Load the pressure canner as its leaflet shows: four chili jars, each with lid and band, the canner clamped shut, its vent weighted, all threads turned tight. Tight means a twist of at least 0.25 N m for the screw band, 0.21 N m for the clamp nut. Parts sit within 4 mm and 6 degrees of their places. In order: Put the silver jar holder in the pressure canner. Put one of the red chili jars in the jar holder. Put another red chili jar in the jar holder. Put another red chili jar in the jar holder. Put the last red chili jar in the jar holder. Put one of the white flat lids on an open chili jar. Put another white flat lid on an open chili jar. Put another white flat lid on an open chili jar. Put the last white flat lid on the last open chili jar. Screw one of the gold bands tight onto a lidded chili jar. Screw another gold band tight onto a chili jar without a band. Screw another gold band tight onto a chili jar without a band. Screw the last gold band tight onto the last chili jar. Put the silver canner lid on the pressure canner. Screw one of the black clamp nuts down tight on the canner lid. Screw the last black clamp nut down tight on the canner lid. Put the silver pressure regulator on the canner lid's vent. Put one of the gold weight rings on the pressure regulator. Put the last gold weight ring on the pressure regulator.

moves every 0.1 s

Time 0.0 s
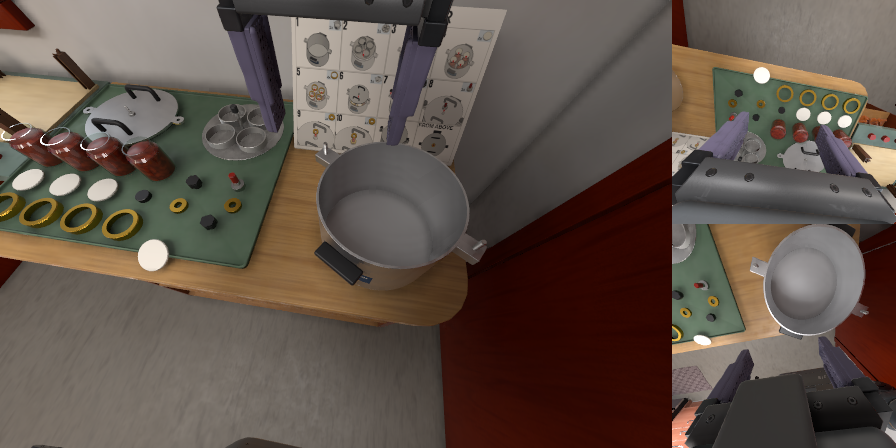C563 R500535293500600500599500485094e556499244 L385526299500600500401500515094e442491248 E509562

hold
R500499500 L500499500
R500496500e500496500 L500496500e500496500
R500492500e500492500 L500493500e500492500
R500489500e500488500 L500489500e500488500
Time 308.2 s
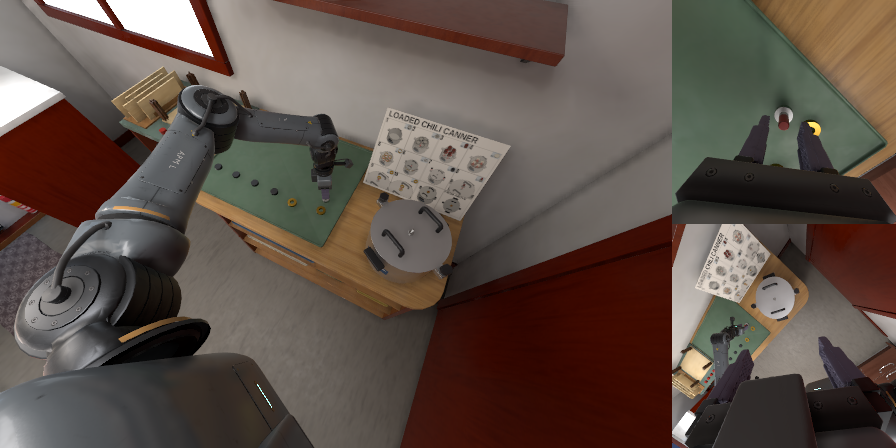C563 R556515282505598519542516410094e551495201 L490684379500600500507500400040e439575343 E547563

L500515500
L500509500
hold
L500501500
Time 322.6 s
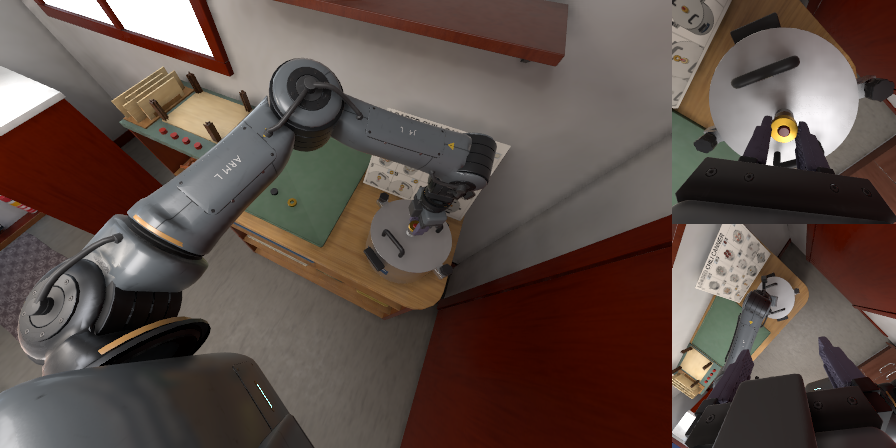C563 R556515282504598519542516410094e551495201 L559649323500600500504500400034e490554324 E547563

L500513500
L500510500
L500506500
L500502500
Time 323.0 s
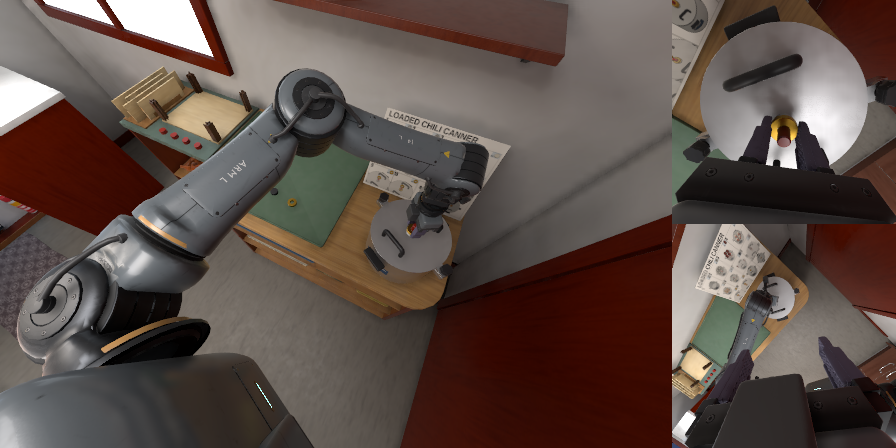C563 R556515282504598519542516410094e551495201 L559654324500600500504500400034e490557324 E547563

hold
L500500500
hold
L500500500500500500521
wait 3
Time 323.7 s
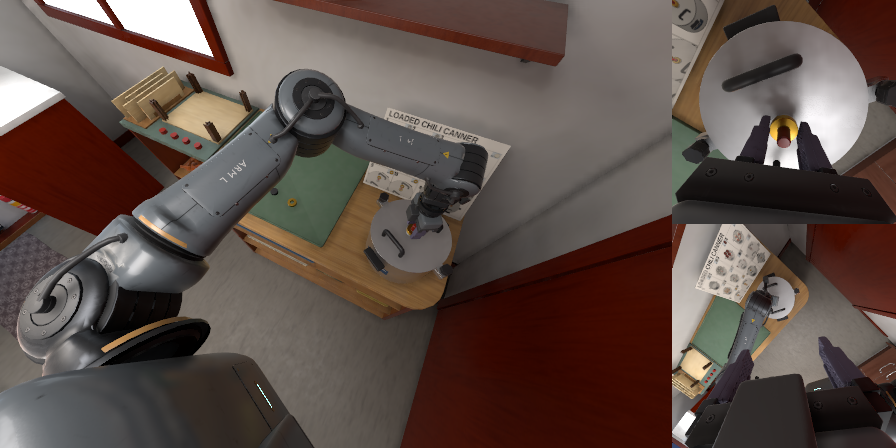C563 R556515282504598519542516410094e551495201 L559654324500600500504500400045e490557324 E547563

hold
hold
L500498500
L499490501
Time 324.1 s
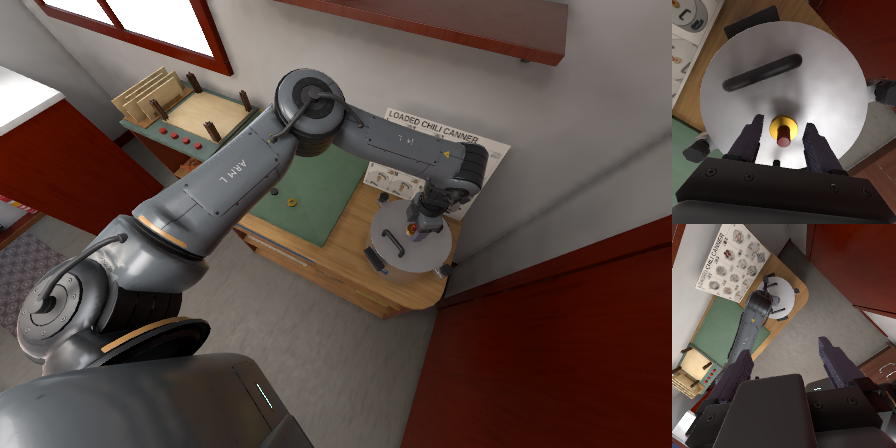C563 R556515282504598519542516410094e551495201 L559653323500600500504500400055e490557324 E547563

L496481503
L484474508500499500500
L470473514
L457485522500498500500
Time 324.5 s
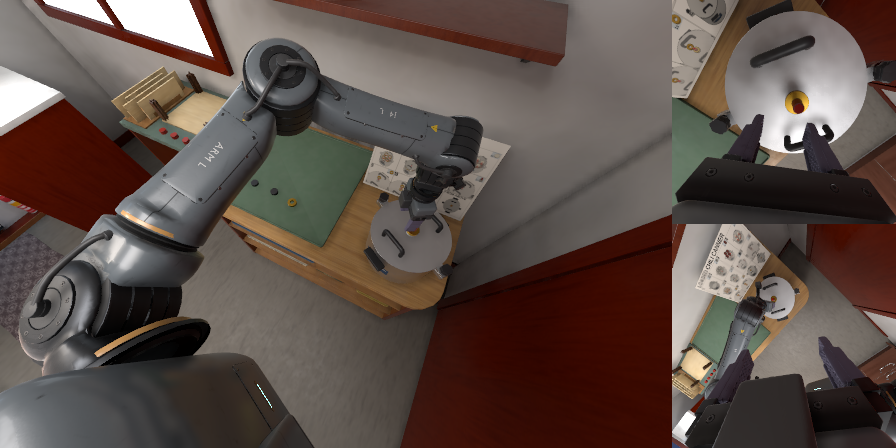C563 R556515282504598519542516410094e551495201 L550642328501600501505501400055e482550328 E547563

L449501525
L446512526499498501500e452501522
L447517526499498501500e453504518
L447522526500498500500e454508515
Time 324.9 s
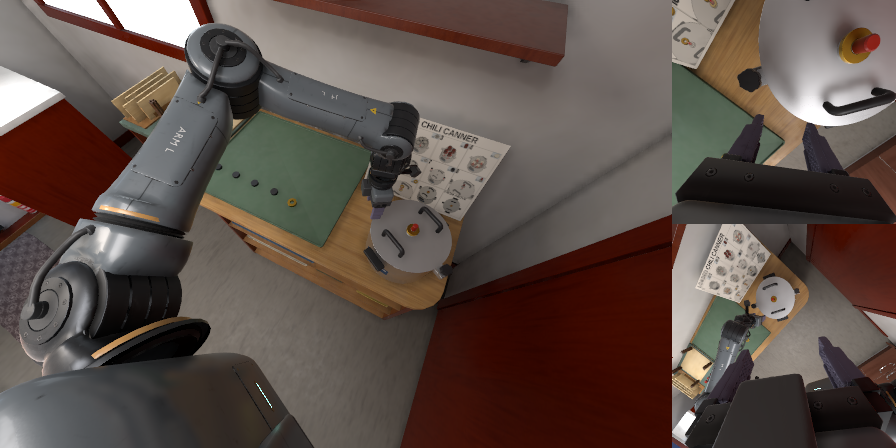C563 R556515282504598519542516410094e551495201 L526648340500600500509500400055e460550338 E547563

L448525525500498500500
L450525525500498500500
L450527525500498500500
L451528524500498500500
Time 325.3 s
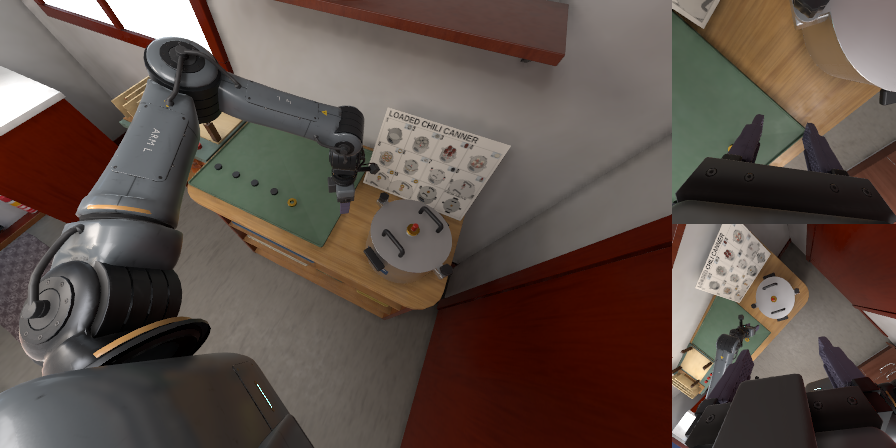C563 R556515282504598519542516410094e551495201 L504660351500600500512500401055e440556343 E547563

L451528524e458520502
L451527525500498500500e461522499
L450528525e461521497
L451527524500498500500e465519495
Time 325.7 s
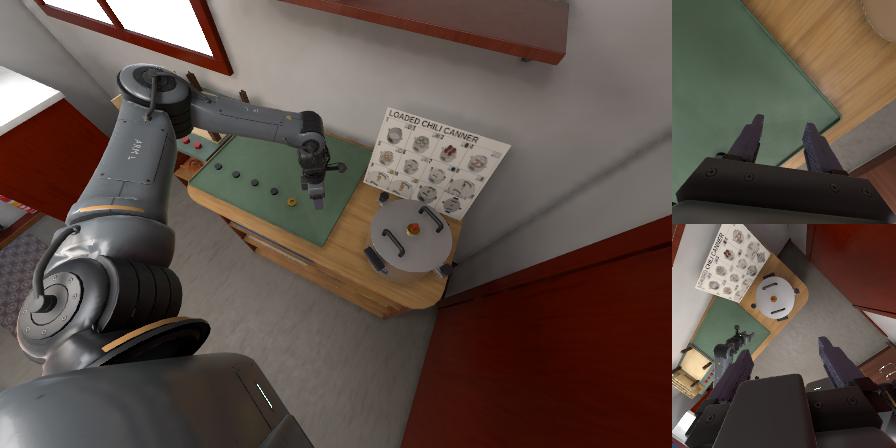C563 R556515282504598519542516410094e551496201 L482672361500600499514499401055e423565342 E547563

L450527525
L452527524501498500500
L456525521e477514493
L465520517500499500500
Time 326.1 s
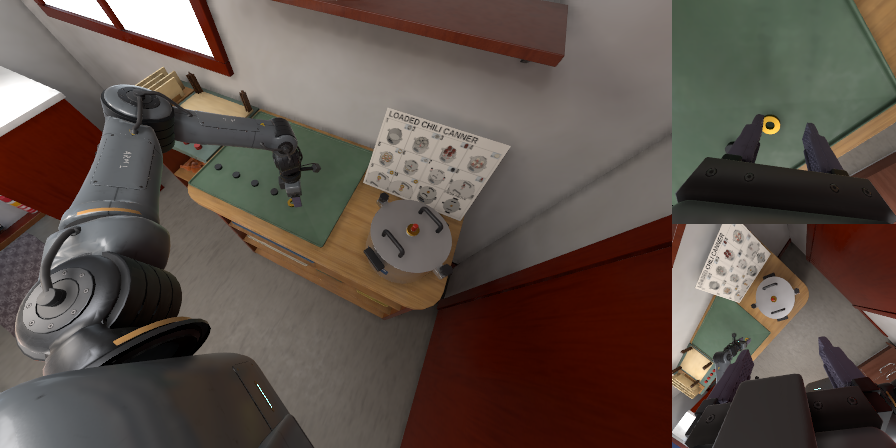C563 R556515282504598519542516410094e551495201 L461684371500600500517500401055e411571339 E547563

L474514513500499500500
L485508508
L493504503
hold
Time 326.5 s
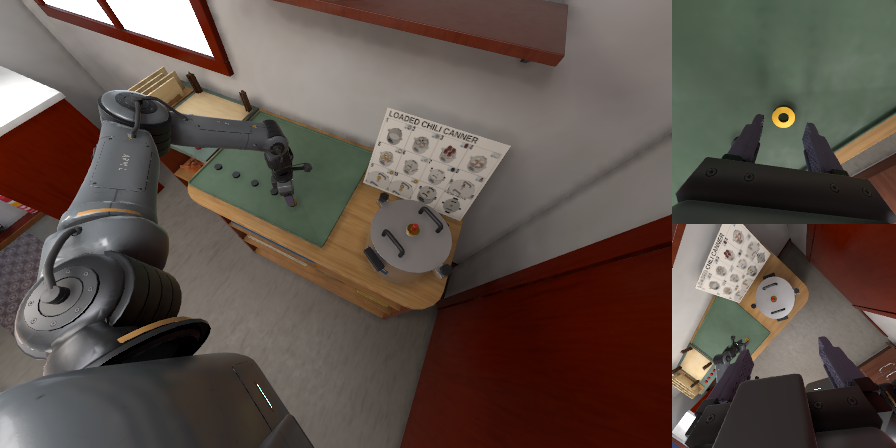C563 R556515282504598519542516410094e551495201 L455687374500600500517500402055e408573338 E547563

L499500501
hold
L500500500
L500502500
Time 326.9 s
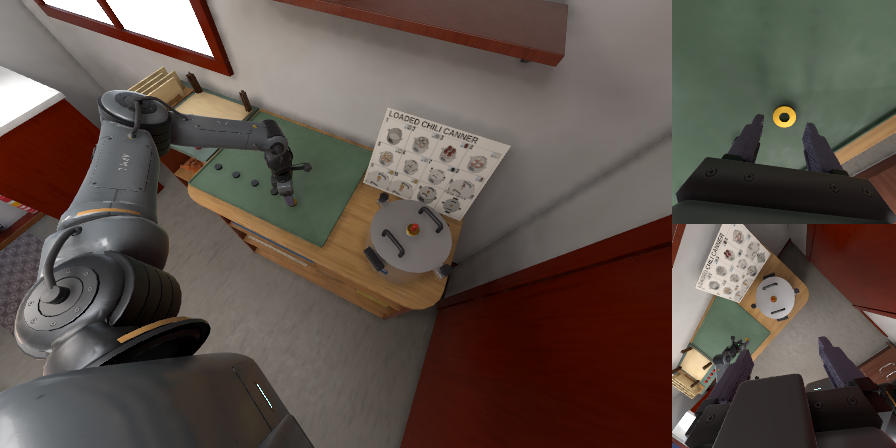C563 R556515282504598519542516410094e551495201 L455687374500600500517500402055e408573338 E547563

L501509500
L501517500
L501518499
L500516500
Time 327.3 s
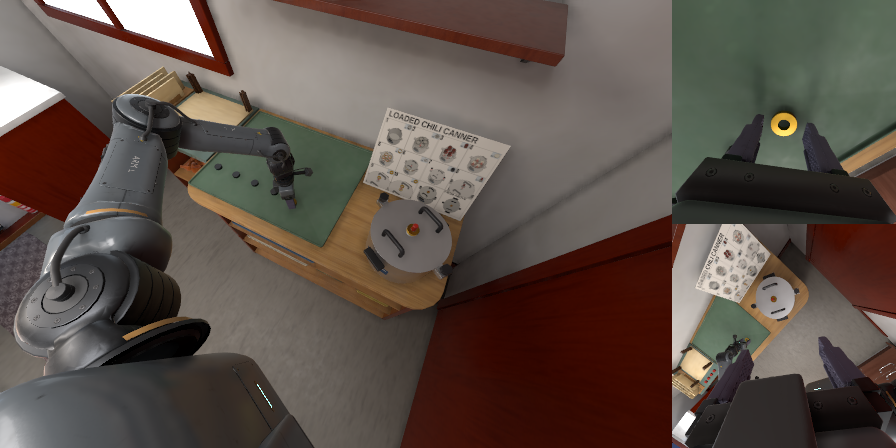C563 R556515282504598519542516410094e551495201 L455694374500600500517500402055e411576339 E547563

L500511500
L500506500
L500502501
hold
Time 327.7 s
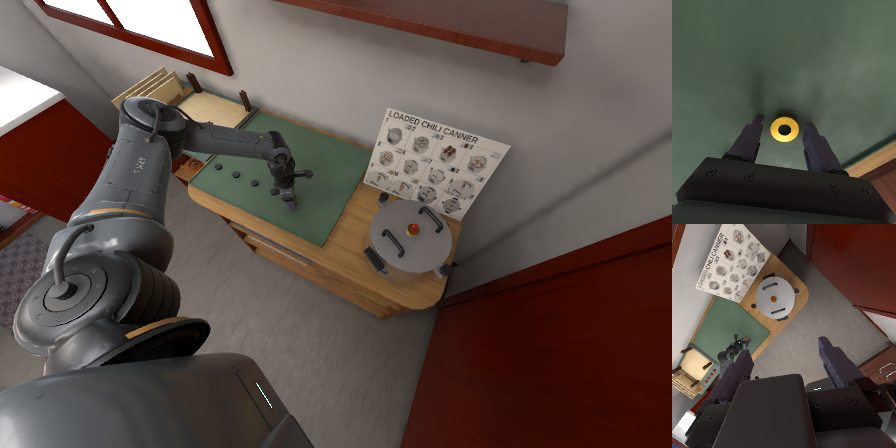C563 R556515282504598519542516410094e551495201 L456696375500600500517500402055e412577339 E547563

hold
hold
L500500500500499500460
L500500500500499500460
L500500500500500500460
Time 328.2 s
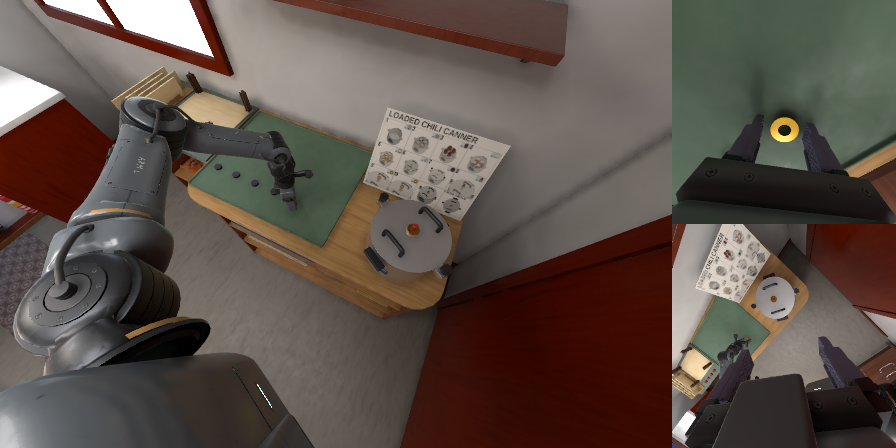C563 R556515282504598519542516410094e551495201 L456696375500600500518500402055e412577339 E547563

hold
hold
L500500500500500500460
L500500500500500500490
L500500500500500500490
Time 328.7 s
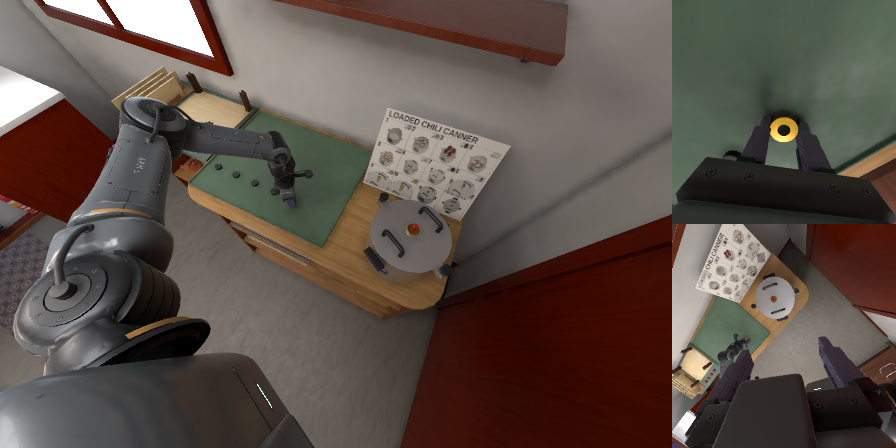C563 R556515282504598519542516410094e551495201 L456696375500600500518500402037e412577339 E547563

L502496498500500500490
L506488496
L516480493
L528474488
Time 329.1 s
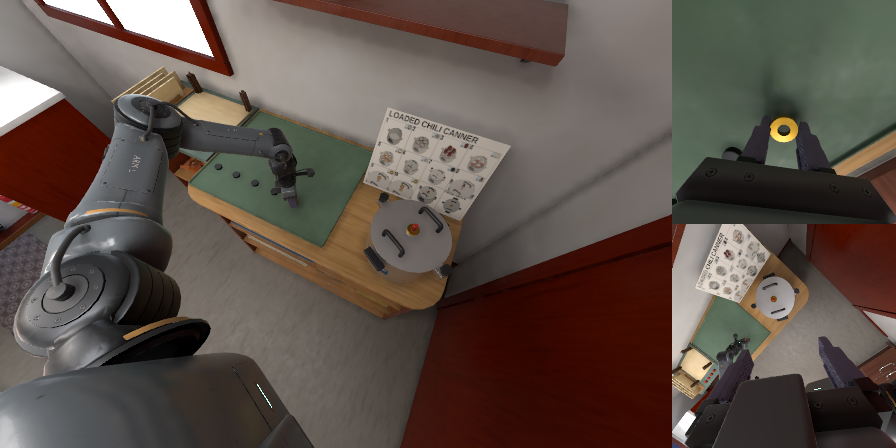C563 R556515282504598519542516410094e551495201 L459691373500600500518500402037e411575339 E547563

L538471481
L544469478
L546470477e524487507
L547471477
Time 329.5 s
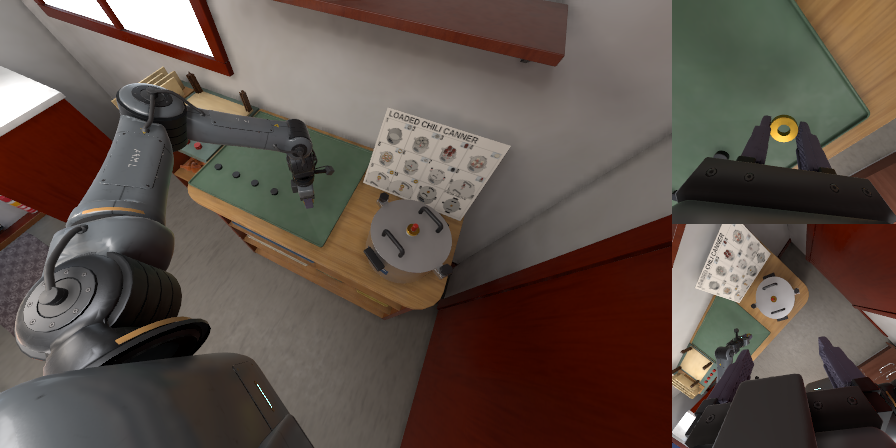C563 R556515282504598519542516410094e551495201 L477678364500600500518500402037e418571341 E547563

L548471477
L548471476
L548471476
L548471476
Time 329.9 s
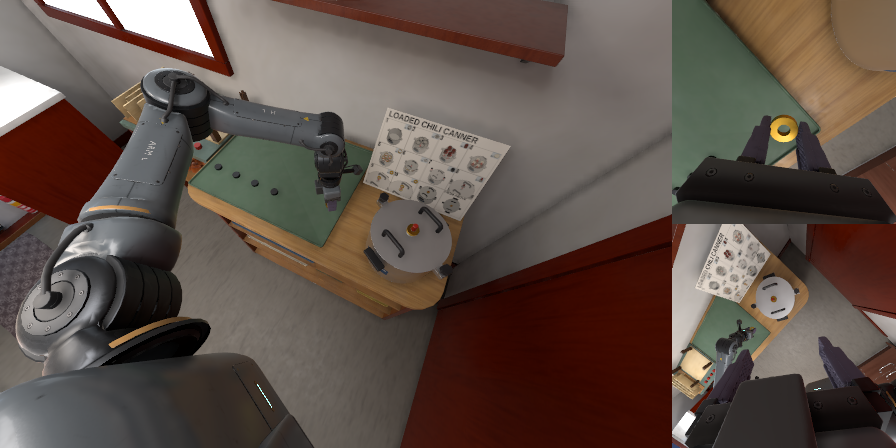C563 R556515282505598519542516410094e551495201 L499665353500600500518500402037e432567343 E547563

L548471476e540484499
L548472476e546478495
L549473476e545475492
L549474476e548474487
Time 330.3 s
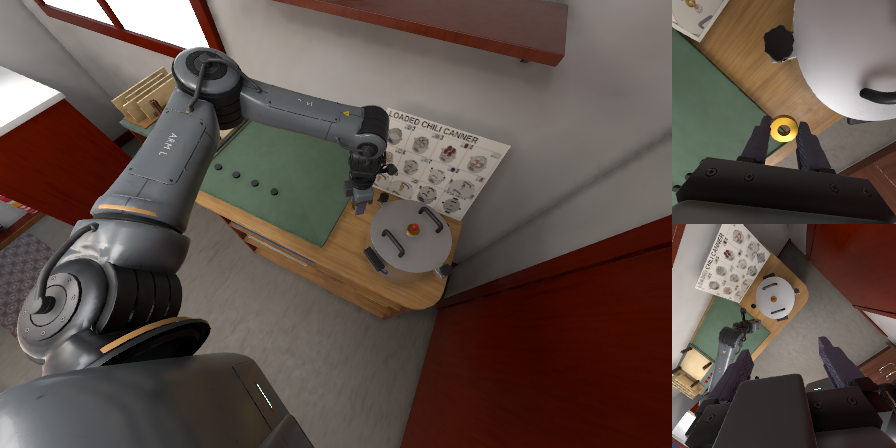C563 R556515282505598519542516410094e551495201 L520653342500600500518500402037e452558341 E547563

L550476475
L551478475e547484481
L550481474e548483476
L549483476e546488474
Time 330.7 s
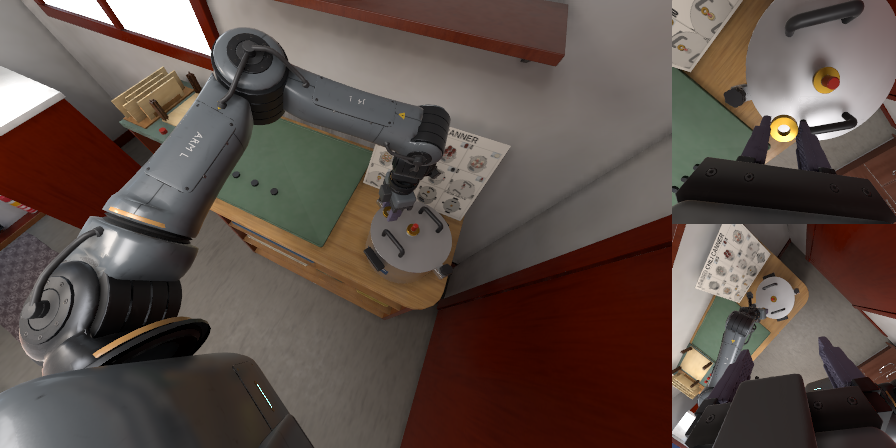C563 R556515282505598519542516410094e551495201 L543643331500600500518500402037e473549333 E547563

L542488479e538496477
L532492484e529499481
L521496490
L512497494
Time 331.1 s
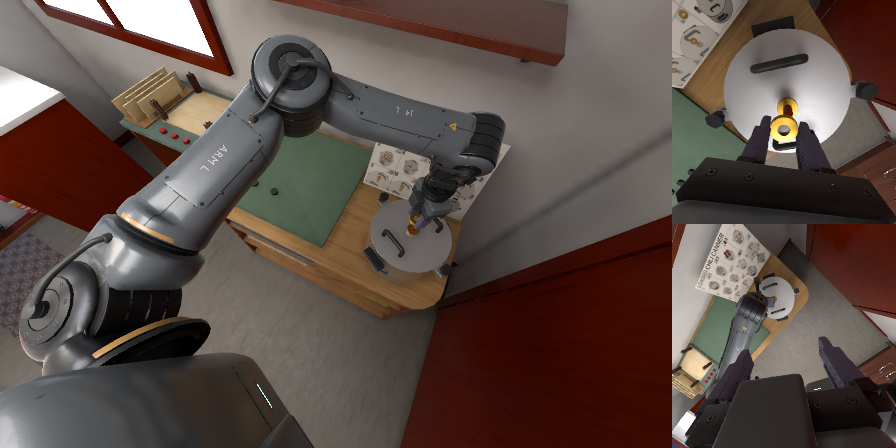C563 R556515282505598519542516410094e551495201 L557639324500600500518500402037e487548324 E547563

L505499497
hold
hold
hold
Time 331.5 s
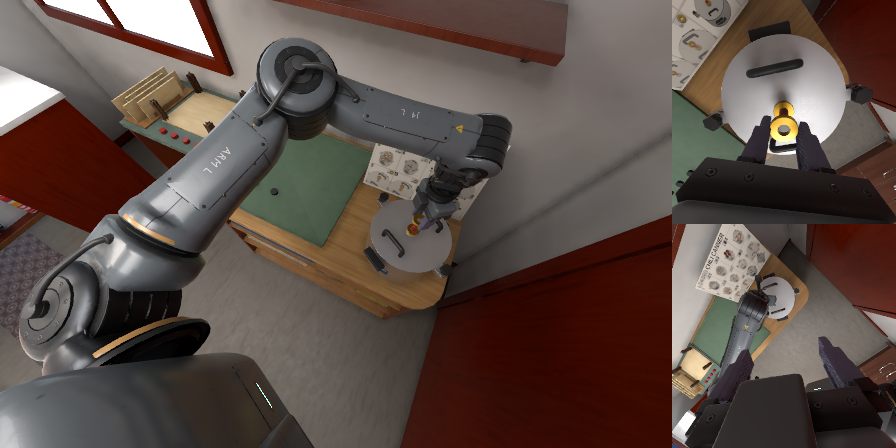C563 R556515282504598519542516410094e551495201 L559639323500600500518500402037e488548323 E547563

L500508500
L500516500
L500516500
L500511501
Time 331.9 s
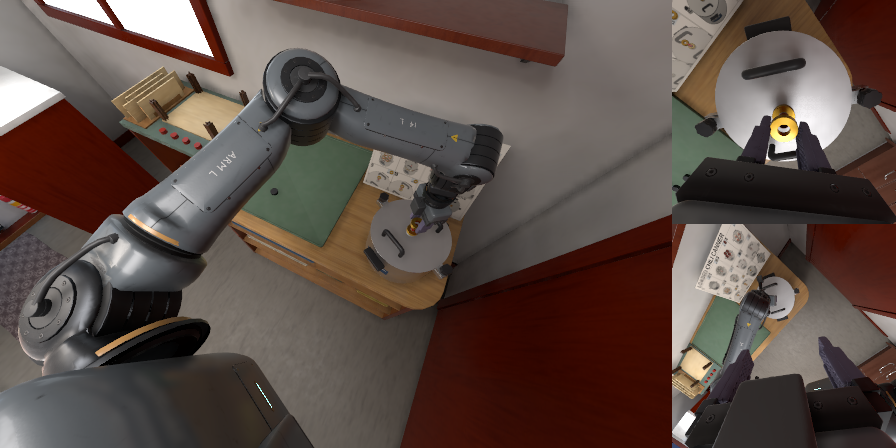C563 R556515282504598519542516410094e551495201 L559644323500600500518500402037e489551324 E547563

L500508500
L500506500
hold
hold
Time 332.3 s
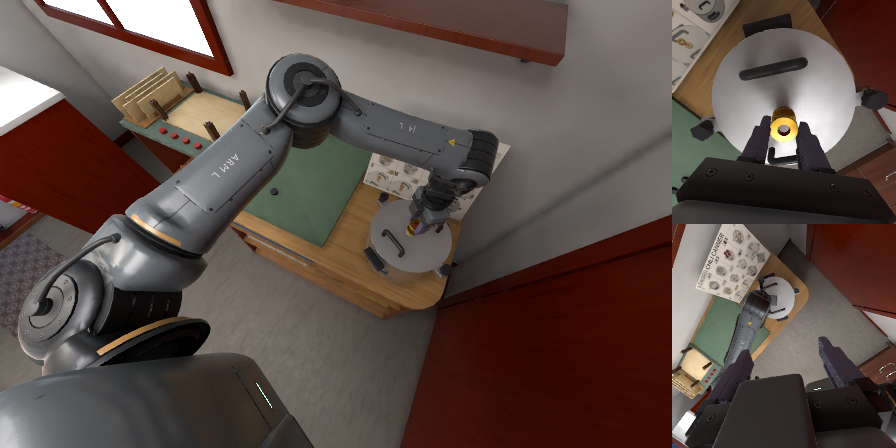C563 R556515282504598519542516410094e551495201 L559646323500600500518500402037e489553324 E547563

L500500500
hold
L500501500
L500507500
L500513500
L500512500
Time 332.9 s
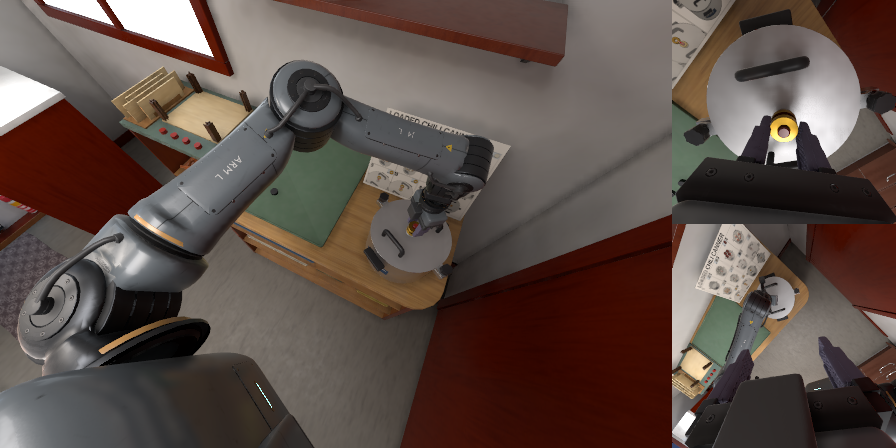C563 R556515282504598519542516410094e551495201 L559650323500600500518500402037e489555324 E547563

L500507501
L500504500
hold
hold
L500500500500500500519
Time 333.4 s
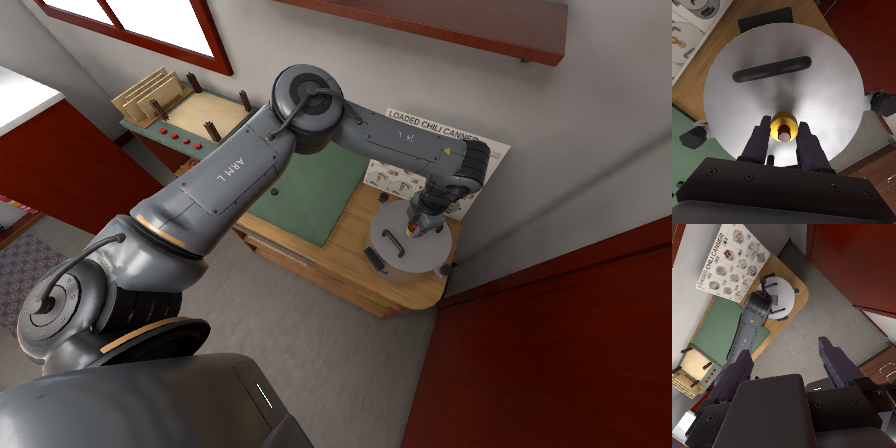C563 R556515282504598519542516410094e551495201 L559652323500600500518500402037e490556324 E547563

hold
hold
hold
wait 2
L500499500
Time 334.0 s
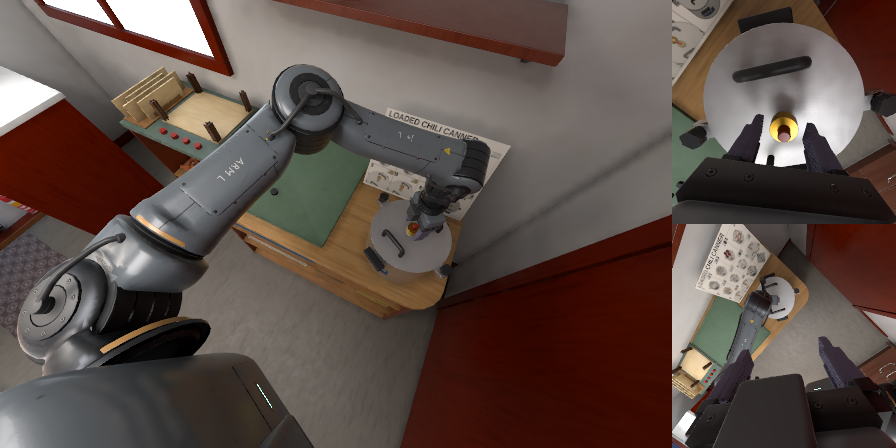C563 R556515282504598519542516410094e551495201 L559652324500600500518500402056e490556324 E547563

L500492500
L500483500
L500473500
L500465500
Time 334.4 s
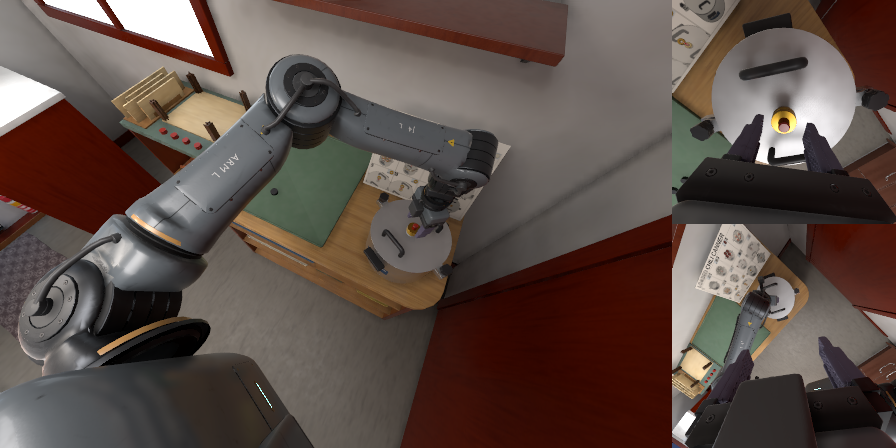C563 R556515282504598519542516410094e551495201 L559645323500600500518500402056e489552324 E547563

L500459500e496471494
L500459500e497468491
L501468500e498476492
L500479500
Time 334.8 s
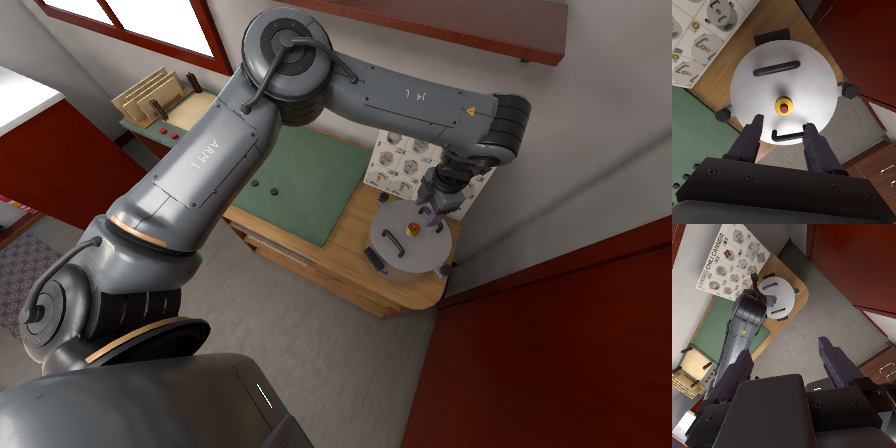C563 R556515282504598519542516410094e551495201 L559628324500600500518500402056e487540321 E547563

L500488500
L500493500e500493496
L500497500
hold
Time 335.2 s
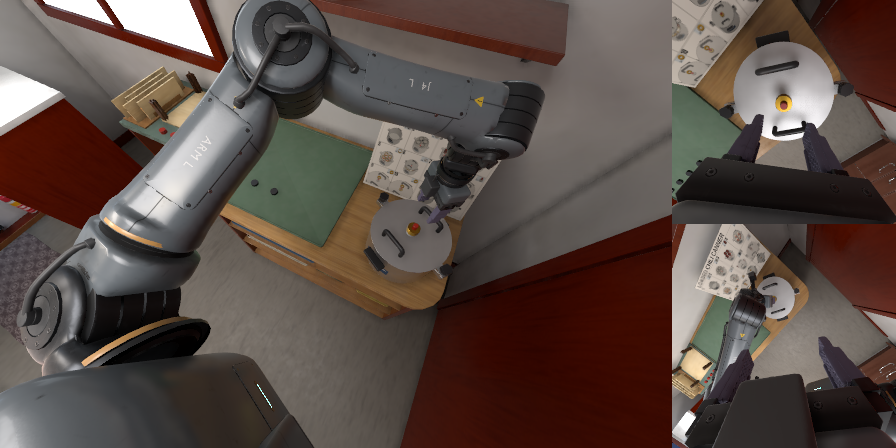C563 R556514282504598519542516410094e551495201 L559624324500600500518500402056e487537320 E547563

hold
hold
hold
hold
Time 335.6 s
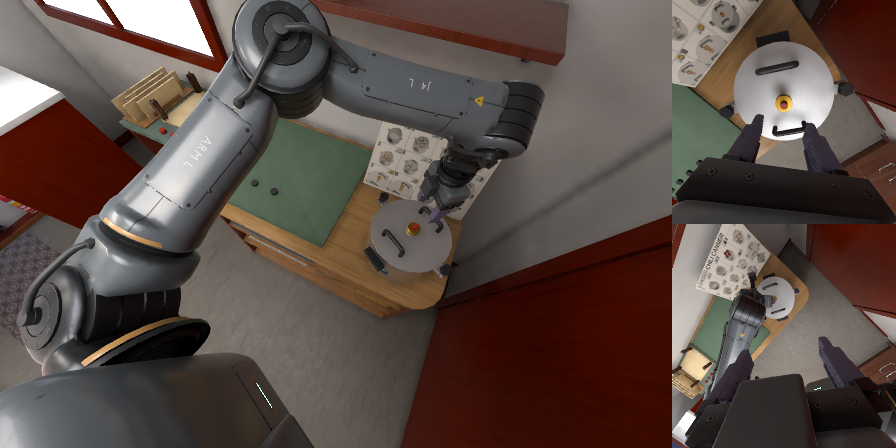C563 R556514282504598519542516410094e551495201 L559624324500600500518500402056e487537320 E547563

hold
hold
hold
hold
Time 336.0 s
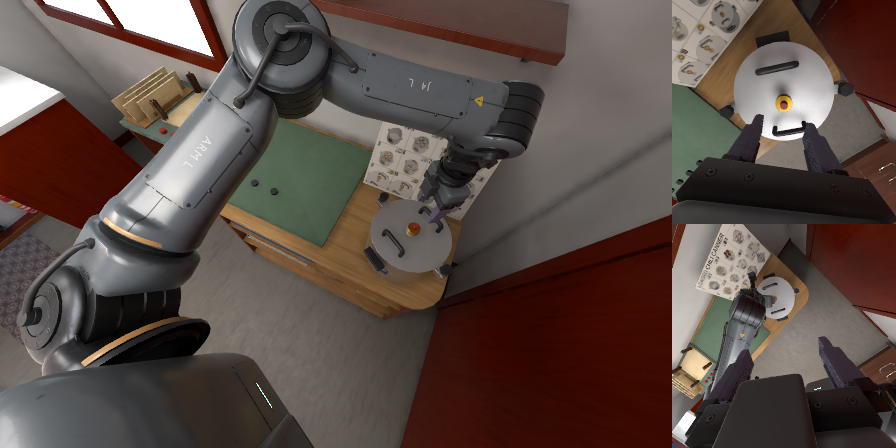C563 R556514282504598519542516410094e551495201 L559624324500600500518500402056e487537320 E547563

done
